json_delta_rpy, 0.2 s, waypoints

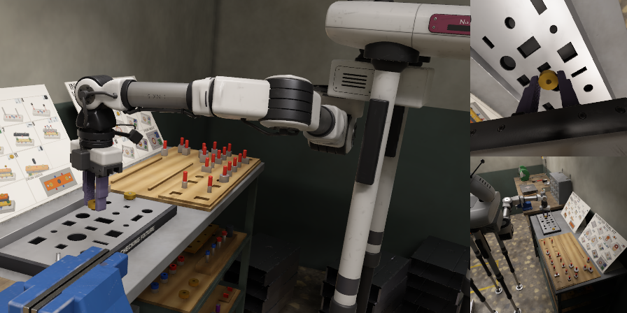R 595 436 948, 1 -1 -100, -98 20 -1, 28. Camera -30 1107 1294, 42 -87 -25, -89 -45 9

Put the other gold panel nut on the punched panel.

{"arm": {"position": {"x": -15.5, "y": 52.7, "z": 0.0}, "rotation": {"roll": 0.0, "pitch": 0.0, "yaw": 9.0}, "grip": 0.00}}
